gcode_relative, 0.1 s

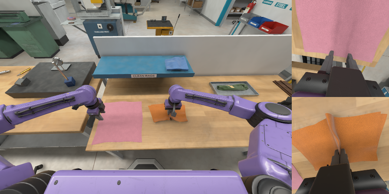R 460 -166 33, 0 -1 -100, 0 -100 1, 6. L 415 283 75, 0 0 -100, -100 -4 0, 40. Base. Head 0 52. Camera 125 0 635, 62 0 -79, 0 -100 0

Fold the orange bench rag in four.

T1 G91 G1 X0.0 Y-0.1 Z6.4 A0.0 B0.0 C0.0 S4.4
